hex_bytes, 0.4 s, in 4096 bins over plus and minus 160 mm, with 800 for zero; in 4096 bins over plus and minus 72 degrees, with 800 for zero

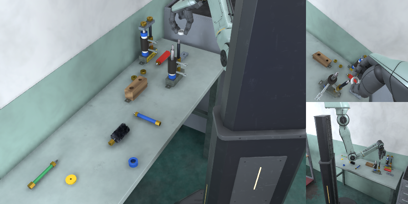R 102 699 1267, 1 100 1, -85 0 53, 21, tips 19 35 149, 31 75 150, 8 77 149, -13 51 68. Base. Camera 952, -2 66 75, 100 3 0

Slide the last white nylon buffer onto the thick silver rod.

AD086183E8027FF7F6F17800800800800800800800800800800800800800800800
